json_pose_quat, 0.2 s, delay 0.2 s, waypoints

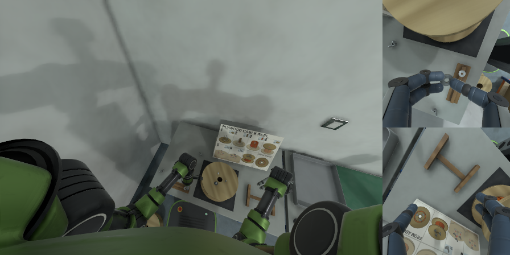R 351 -421 189, 0 0 -100, -56 83 0, 112, tips 0 -65 145, 12 64 147, -12 64 147. L 303 51 125, 16 -7 -98, -99 1 -16, 9, tips 0 14 130, 12 -12 131, -12 -11 131. Base. Camera 100 11 1033, 55 9 -83, 15 -99 0
{"right": {"position": [0.351, -0.421, 0.189], "rotation": [0.001, 0.292, -0.956, -0.001], "gripper": 0.112, "thumb": [0.000, -0.065, 0.145], "index": [0.012, 0.064, 0.147], "middle": [-0.012, 0.064, 0.147]}, "left": {"position": [0.303, 0.051, 0.125], "rotation": [0.032, -0.698, 0.710, -0.083], "gripper": 0.009, "thumb": [0.000, 0.014, 0.130], "index": [0.012, -0.012, 0.131], "middle": [-0.012, -0.011, 0.131]}, "base": [0.000, 0.000, 0.000]}

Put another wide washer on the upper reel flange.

{"right": {"position": [0.351, -0.421, 0.188], "rotation": [0.002, 0.295, -0.955, -0.001], "thumb": [0.000, -0.065, 0.146]}, "left": {"position": [0.351, -0.074, 0.145], "rotation": [0.005, -0.741, 0.671, -0.026], "gripper": 0.000, "thumb": [0.000, 0.010, 0.127], "index": [0.012, -0.010, 0.130], "middle": [-0.012, -0.009, 0.130]}}
